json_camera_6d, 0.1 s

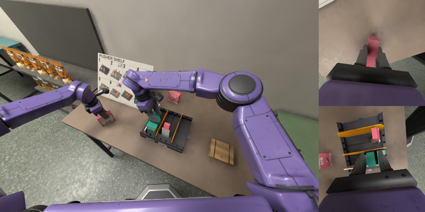R -14 50 562, 38 71 59, -39 71 -59, 38. L -318 51 670, 14 56 82, 57 63 -53, 27. Base. Head -2 50. Camera 623, 0 -64 -77
{"right": {"position": [-0.014, 0.050, 0.562], "rotation": [0.836, 0.004, -0.548, -0.391, 0.706, -0.591], "gripper": 0.038}, "left": {"position": [-0.318, 0.051, 0.670], "rotation": [0.807, -0.543, 0.231, 0.573, 0.628, -0.526], "gripper": 0.027}, "base": [0.000, 0.000, 0.000], "head": [-0.032, 0.873]}

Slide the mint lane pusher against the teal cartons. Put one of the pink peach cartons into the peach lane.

{"right": {"position": [-0.017, 0.040, 0.541], "rotation": [0.882, -0.134, -0.451, -0.209, 0.747, -0.631], "gripper": 0.038}, "left": {"position": [-0.318, 0.052, 0.671], "rotation": [0.807, -0.543, 0.232, 0.573, 0.627, -0.528], "gripper": 0.000}, "base": [0.000, 0.000, 0.000], "head": [-0.032, 0.872]}
